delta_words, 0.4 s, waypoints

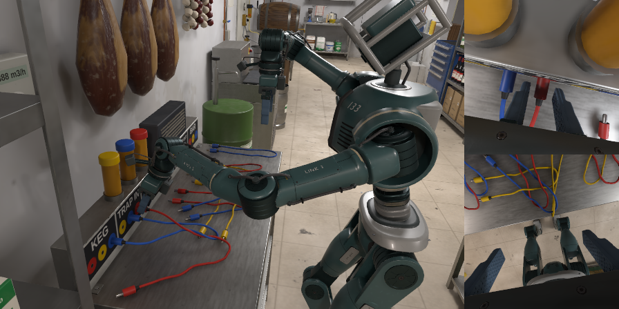R 113 327 1014, 0 100 0, 19 0 98, 110. L -237 573 883, -40 91 8, 18 0 98, 32. Base. Camera 647, 1 42 91, 100 -3 0

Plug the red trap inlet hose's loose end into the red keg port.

R right 0 L right 33 up 46 near 23 tipnear 1 ccw 3 B500500500
